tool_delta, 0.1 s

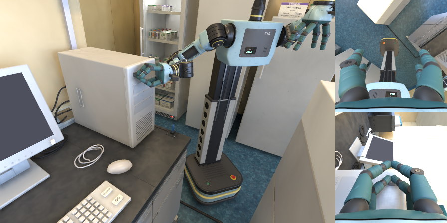R -95 235 678, -86 1 -52, -1 -100 0, 0, tips 19 -6 131, 19 6 131, -19 6 130, -19 -7 131. L 538 98 721, 0 100 0, -96 0 -28, 112, tips 19 66 131, 19 -66 131, -19 -66 131, -19 66 131. Camera 612, 2 50 87, 100 -5 0

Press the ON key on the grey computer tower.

R521496498504500510500t500502499i500496498m500497499r500504499 L500500500500500500500
